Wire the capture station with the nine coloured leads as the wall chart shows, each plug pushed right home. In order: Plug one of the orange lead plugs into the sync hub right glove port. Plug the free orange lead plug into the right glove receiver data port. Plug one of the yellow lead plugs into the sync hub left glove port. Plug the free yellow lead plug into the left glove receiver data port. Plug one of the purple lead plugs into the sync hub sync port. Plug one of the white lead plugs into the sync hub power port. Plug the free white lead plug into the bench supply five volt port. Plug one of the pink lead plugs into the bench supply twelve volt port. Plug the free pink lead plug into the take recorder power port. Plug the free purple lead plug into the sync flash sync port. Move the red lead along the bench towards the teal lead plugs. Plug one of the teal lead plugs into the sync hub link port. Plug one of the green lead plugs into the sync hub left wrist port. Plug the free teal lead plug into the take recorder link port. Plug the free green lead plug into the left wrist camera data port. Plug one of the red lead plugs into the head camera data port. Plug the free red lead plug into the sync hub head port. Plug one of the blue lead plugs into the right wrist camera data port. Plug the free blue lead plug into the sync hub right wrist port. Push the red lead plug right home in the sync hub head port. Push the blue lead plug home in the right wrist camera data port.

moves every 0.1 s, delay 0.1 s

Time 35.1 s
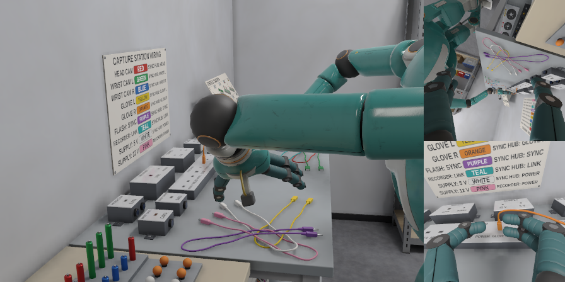C514 R500590615405529511515511598025t500478629i512520630m488521630e611522622 L512567435529567568405525516126t500575645i512426647m488426647e562524364

R511492492485493479500
R510492492485493478500
R510492493485493478500
R510491494485494479500
R510492494485495479500
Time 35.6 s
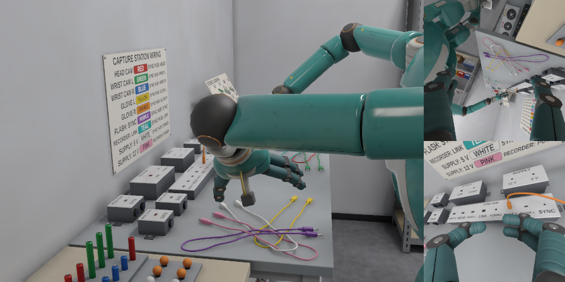C514 R506586611424564487512533594025t500478629i512520630m488521630e609501619 L512567435529567568405525516126t500575645i512426647m488426647e562524364

R510491493485496479500e483482489
R512492492485500480500e490490493
R515493491486505480500e494492495
R516493489486510481500e498493497
R517493488487514482500e502492498
